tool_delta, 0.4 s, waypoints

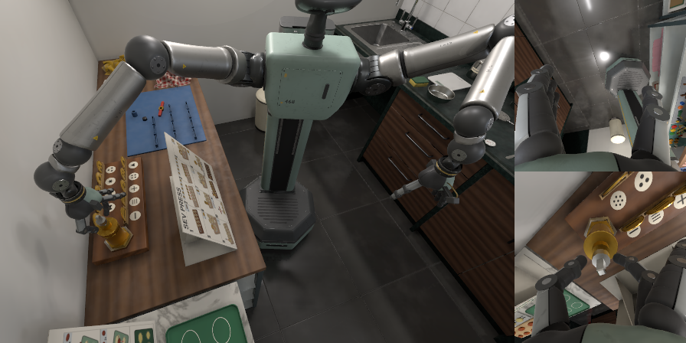R -463 733 359, 0 100 1, 23 -1 97, 39, tips 0 -30 145, 23 103 129, 0 27 146, -23 99 132. L 564 691 445, 0 100 0, -100 0 2, 126, tips 0 76 145, 23 -74 147, 0 -74 147, -23 -74 147. Base. Camera 1706, 3 79 61, 100 -4 0

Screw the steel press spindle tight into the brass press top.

R500500500501500401501t500500500i500499500m500500500r500503497 L500500500500500500500 B500500500
